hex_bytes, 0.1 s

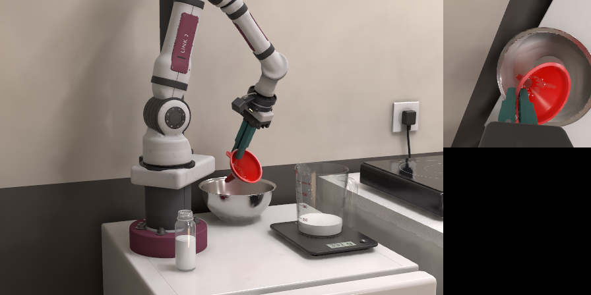R 40 357 1759, -33 89 32, 63 46 -63, 4. Camera 524, 0 19 98, 100 0 0

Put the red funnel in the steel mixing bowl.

80180080A800800800F2A
